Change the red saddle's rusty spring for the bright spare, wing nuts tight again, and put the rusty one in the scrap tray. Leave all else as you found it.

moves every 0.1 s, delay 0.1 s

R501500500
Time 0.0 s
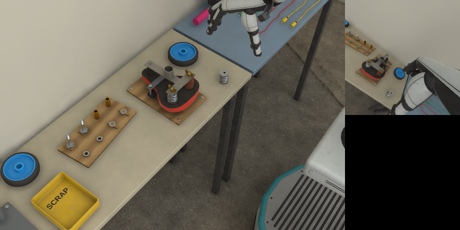C552 R547729505500600501421499561136t521485675i530648677m506649678r482650673l460647646e673664453

hold
B500501500
B500503500
B500504500
B500505500
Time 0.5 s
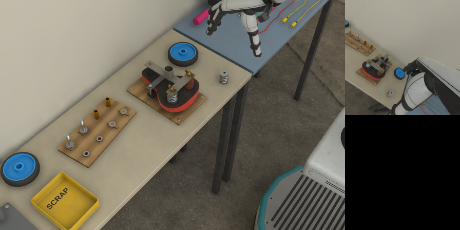C552 R547729505500600501421499561136t521485675i530648677m506649678r482650673l460647646e673664452

B499506500
B499507500
B500507500
B500508500
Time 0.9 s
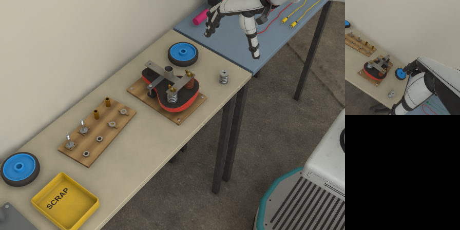C552 R546729502500600501421499561136t521485675i530648677m506649678r482650673l460647646e672664450

B500509500
B499510500
B499510500
B499510500
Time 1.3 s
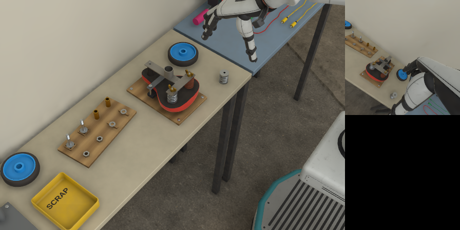C552 R543729499500600501421499561136t521485675i530648677m506649678r482650673l460647646e669664447

B500510501
B500511501
B499511500
B499510500
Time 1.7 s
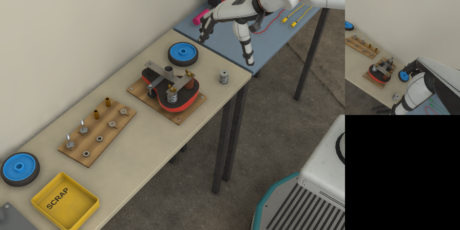C552 R540729495500600501421499561136t521485675i530648677m506649678r482650673l460647646e667664443

R501499501 B499509500
B500509500
B500509500
B500508500
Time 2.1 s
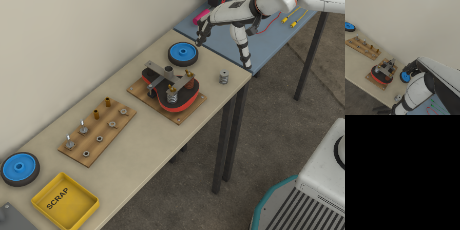C552 R538729492500600501421499561136t521485675i530648677m506649678r482650673l460647646e664664440

B499507500
B499506500
B500505500
B500504500
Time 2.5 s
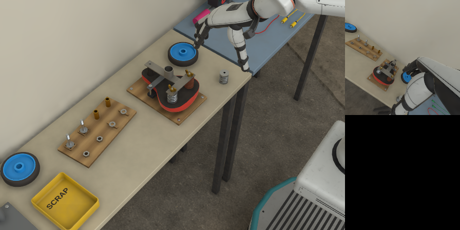C552 R537729489500600501421499561136t521485675i530648677m506649678r482650673l460647646e663664437

hold
B500501500
hold
hold
hold
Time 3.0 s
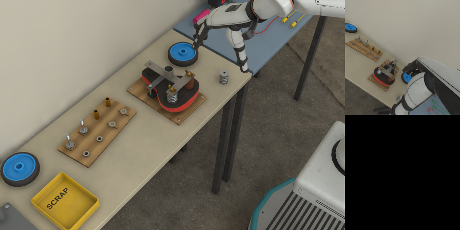C552 R536729489500600501421499561136t521485675i530648677m506649678r482650673l460647646e662664436

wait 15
Ri499500500m500493500r500499500
Ri496500500m500459494r500474501l501492504
Ri493500500m501425465r501432485l504456508
Ri493500499m503429440r503414443l509416484
Rm504460439r503442428l509421443
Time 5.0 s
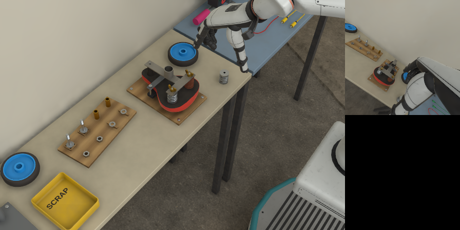C552 R536729489500600501421499561111t521485675i524648677m505585656r483596665l462615655e662664436

Rm502488464r503478448l507459437
Rm500498488r501498481l501494458
Rm500499496l500502490
R500500501t500502500i500499500r500501493l500502494
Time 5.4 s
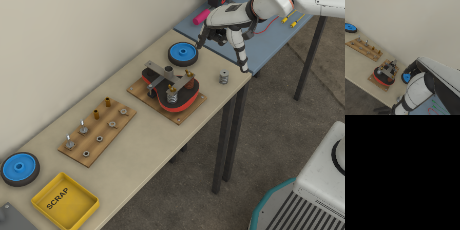C552 R536729489500600501421499561097t521484675i522643678m509562607r486556600l470554588e662664436

R496500504500501500500t500507501i500494500l500501497
R490500508500502500500t500512501i500491500
R487501510500502500500t500515501i500492499
R487502510500503500500t500513500i500491499
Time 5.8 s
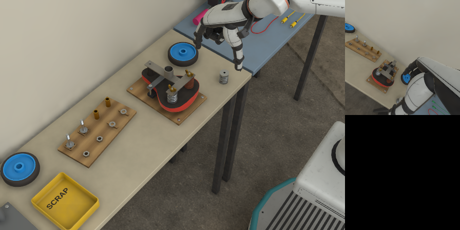C552 R533729491500600501422499562082t522494676i522634679m509561605r486557594l470555585e659663437

R488502509500503500500t500512500i500489500
R488502509500502500500t500512500i500488500
R488502510500502501500t500512500i500488500
R488503510500503501500t500511500i500489500
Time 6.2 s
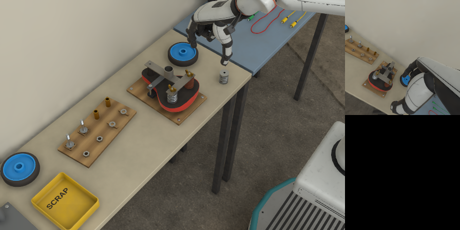C552 R527730495501600500424500565058t522511677i522620678m509561605r486557594l470555585e652662440

R488504509500503501500t500510500i500488500
R488506508500502500500t500510500i500488500
R489507508500502500500t500510500i500495500
R490508508500502500500t500509500i500495500
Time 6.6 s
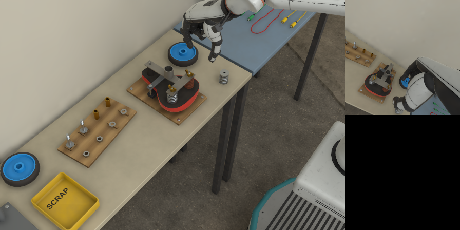C552 R521733499501600500426501568038t522524677i522605678m509561605r486557594l470555585e645662442

R492509507500502501500t500507499i500490498m500500499r500500499l500500499
R494509506t500499500i500498500m500501500r500501500l501500500
R497507503501501501500t499500500i500499500
R500503501t501517497i502485497m500500498r500500498l500500498
